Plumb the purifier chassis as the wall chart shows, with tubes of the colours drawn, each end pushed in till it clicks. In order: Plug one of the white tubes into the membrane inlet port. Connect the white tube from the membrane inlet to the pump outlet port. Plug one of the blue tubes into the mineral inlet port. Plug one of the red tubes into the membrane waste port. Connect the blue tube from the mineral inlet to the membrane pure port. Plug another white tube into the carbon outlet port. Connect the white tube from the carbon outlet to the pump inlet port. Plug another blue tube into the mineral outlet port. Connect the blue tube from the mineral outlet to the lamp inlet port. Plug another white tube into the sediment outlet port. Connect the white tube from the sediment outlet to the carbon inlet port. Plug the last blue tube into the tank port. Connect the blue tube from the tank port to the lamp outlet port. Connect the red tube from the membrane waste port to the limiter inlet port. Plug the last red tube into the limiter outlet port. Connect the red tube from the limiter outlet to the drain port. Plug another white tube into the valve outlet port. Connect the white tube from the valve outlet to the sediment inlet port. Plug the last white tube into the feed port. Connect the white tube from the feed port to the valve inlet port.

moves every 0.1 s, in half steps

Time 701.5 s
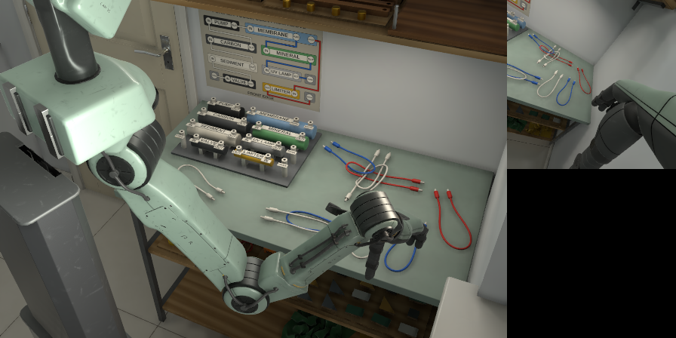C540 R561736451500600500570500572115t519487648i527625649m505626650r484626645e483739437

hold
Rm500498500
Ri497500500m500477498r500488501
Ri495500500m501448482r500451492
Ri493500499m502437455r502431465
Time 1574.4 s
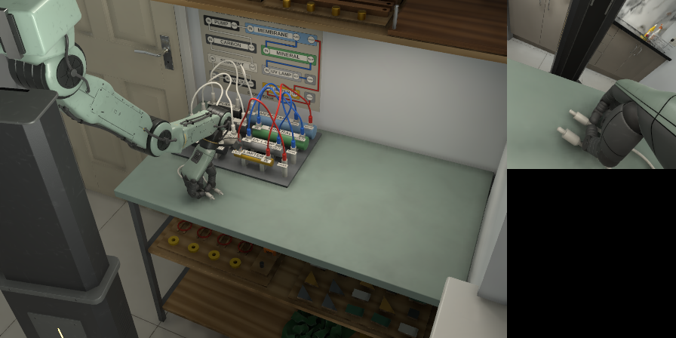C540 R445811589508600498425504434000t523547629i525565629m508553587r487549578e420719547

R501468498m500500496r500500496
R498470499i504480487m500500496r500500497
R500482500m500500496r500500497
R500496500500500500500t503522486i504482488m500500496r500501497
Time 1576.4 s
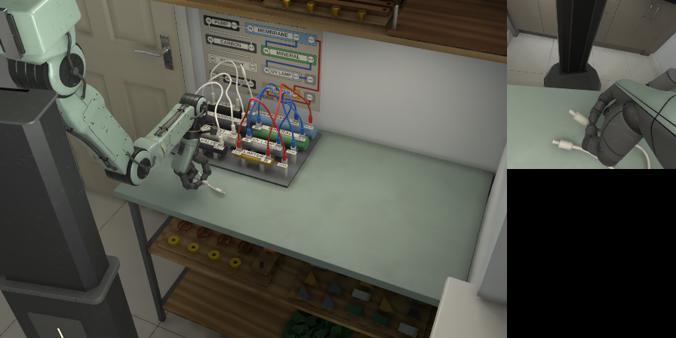C540 R445799589543590503425537445000t523547629i527565630m508554576r487551567e405730531

R493480502509516467500t501515491i501488493
R491480501510516470500t500512493i500490495
R491478501510516470500t501512493
R492476504510516470500
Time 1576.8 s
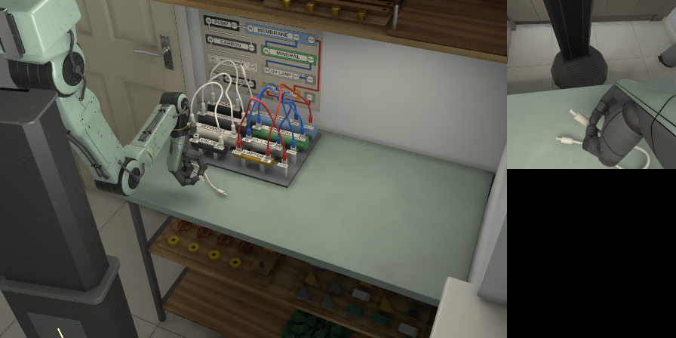C540 R444793589563577502430558458000t523547629i525565630m508554575r487551567e399733524

R492476504513518468500t502515491i503488493
R490478503512518470500t501512493i502490495
R490476503512518470500
R490476503514518471500
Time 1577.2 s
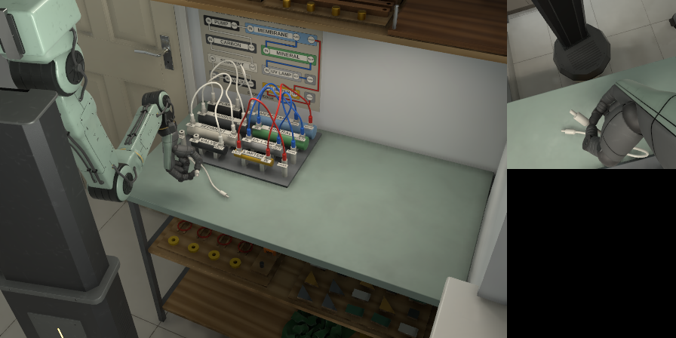C540 R443787590579561499441576474000t522547630i525565630m508554575r487551567e395734520

R492476506514518471500
R492474506514518471500
R492474504515518474500
R492474504517518474500
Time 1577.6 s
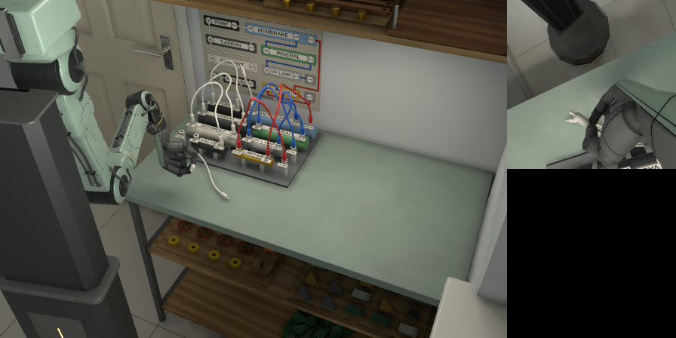C540 R442781591590543492456589491000t522547630i525565630m508554575r487551567e392735518

R492472506517520474500
R489472507517520474500
R491470508518518472500
R491470508518518472500
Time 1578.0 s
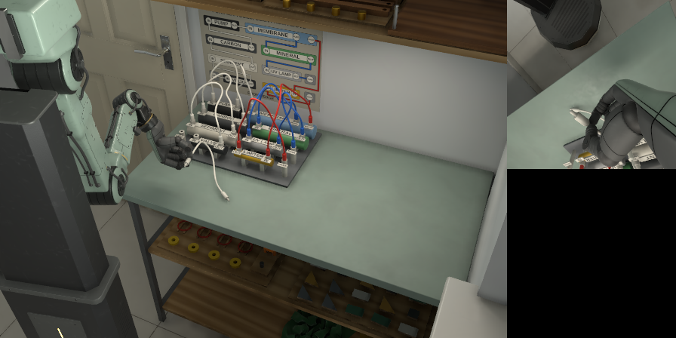C540 R440774591595526483475597509000t522547630i525565630m508554575r487551567e390735518

R491470508519518475500
R491470508521518476500
R491470508521518476500
R491468508521516476500
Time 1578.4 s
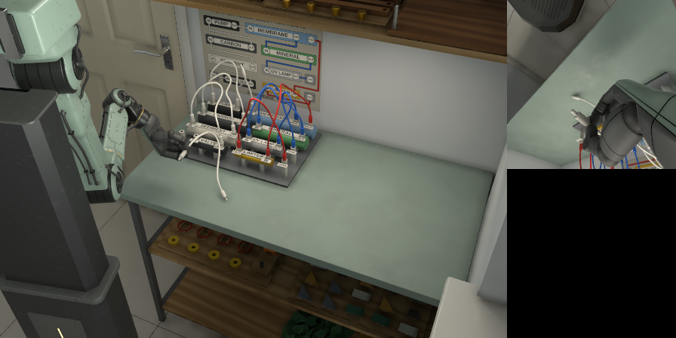C540 R438766593595511472496596526000t522547630i525565630m508554575r487551567e388735520

R490466509522516478500
R490466509524516479500
R490464509525516477500
R490464509525516477500
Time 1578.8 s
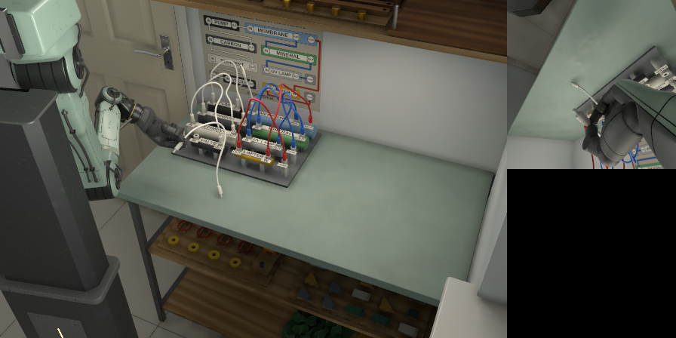C540 R436758594592501462517589542000t522547630i525565630m508554575r487551567e387734522

R490464511525514477500
R490462511526512479500
R487460513528512480500
R487458513528512480500
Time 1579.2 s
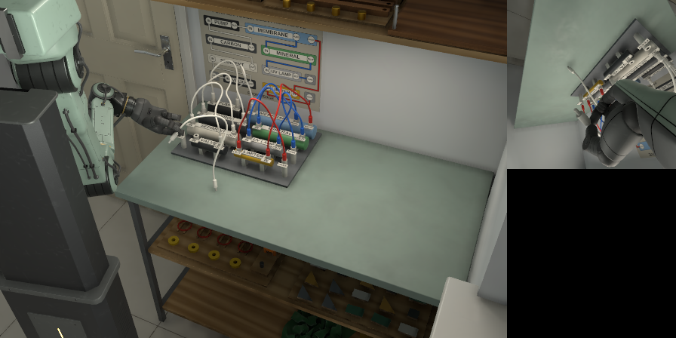C540 R433749596587496452535574557000t522547630i525565630m508554575r487551567e385733525

R490456511528512480500
R489454513530510481500
R488454515531510483500
R487452514531510483500
